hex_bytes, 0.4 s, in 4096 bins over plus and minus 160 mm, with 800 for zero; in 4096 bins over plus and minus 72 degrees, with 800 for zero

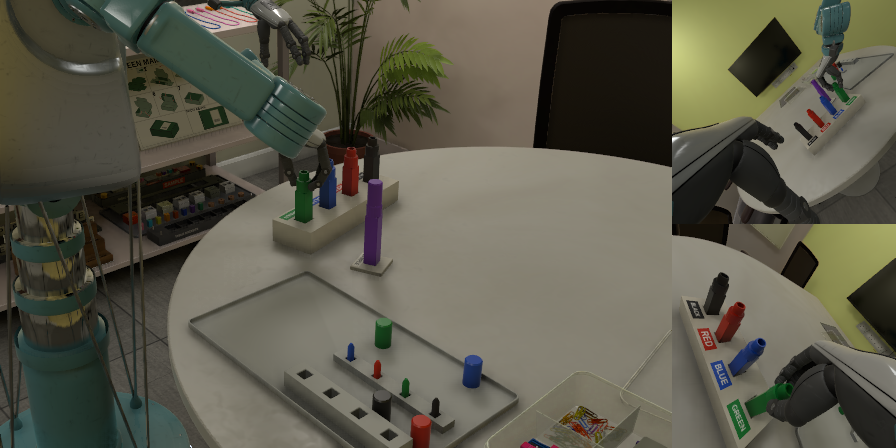R -45 623 1414, 0 100 0, 98 0 -19, 20, tips 15 28 124, 21 64 125, 4 63 125. L -105 513 1802, 19 97 -18, -72 26 64, 96, tips 15 12 123, 21 -106 124, 4 -106 125. Base. Camera 747, 1 45 89, 100 -2 0

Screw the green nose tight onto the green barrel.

8008018057FE8006D6C047F175F82680A87881C7F985981E800800800800800800000800800800800800800800800800800800800
